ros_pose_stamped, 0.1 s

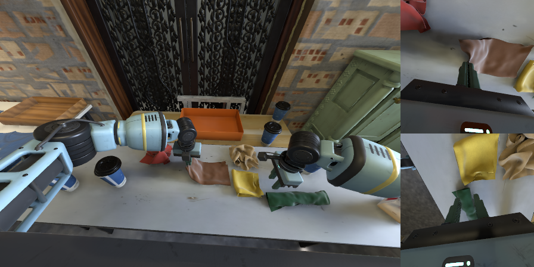R 409 -268 134, 0 0 -100, 100 -1 0, 30. L 503 77 94, 0 0 -100, -3 -100 0, 2. Base. Head 3 45. Camera 160 4 630, 71 4 -71, 5 -100 0
right_pose: {position: {x: 0.4087, y: -0.2676, z: 0.1342}, orientation: {x: 0.710, y: 0.704, z: -0.001, w: 0.001}}
right_gripper: {position: 0.0302}
left_pose: {position: {x: 0.5033, y: 0.0768, z: 0.0937}, orientation: {x: -1.000, y: 0.017, z: -0.001, w: 0.002}}
left_gripper: {position: 0.0018}
base: {forward: 0.0000, left: 0.0000, turn_left: 0.000}
head: {pan: 0.054, tilt: 0.786}

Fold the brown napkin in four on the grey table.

right_pose: {position: {x: 0.4087, y: -0.2676, z: 0.1337}, orientation: {x: 0.710, y: 0.704, z: -0.001, w: 0.001}}
left_pose: {position: {x: 0.5030, y: 0.1008, z: 0.0677}, orientation: {x: -1.000, y: 0.017, z: -0.001, w: 0.003}}
left_gripper: {position: 0.0000}
base: {forward: 0.0000, left: -0.0001, turn_left: 0.000}
